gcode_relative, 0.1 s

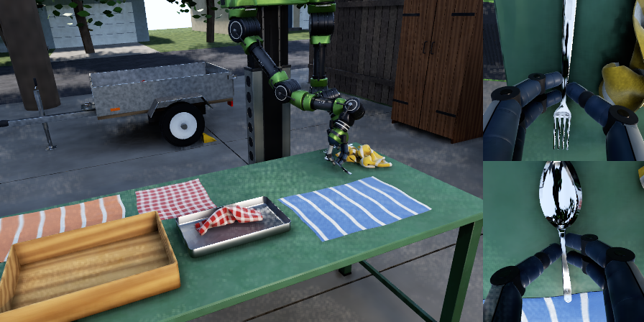R 628 -45 45, 0 -1 -100, 2 100 -1, 2, tips 0 -10 145, 12 9 146, -12 10 146. L 459 78 41, 0 0 -100, 100 -1 0, 3, tips 0 11 145, 12 -10 146, -12 -8 147. Base. Camera 1813 -954 673, -86 34 -39, 39 92 -5

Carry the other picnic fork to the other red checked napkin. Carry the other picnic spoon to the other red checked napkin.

T1 G91 G1 X-0.9 Y-0.5 Z1.0 A0.0 B0.0 C1.0 S0.0
T2 G91 G1 X-0.1 Y1.4 Z1.0 A0.0 B0.1 C0.5 S0.0
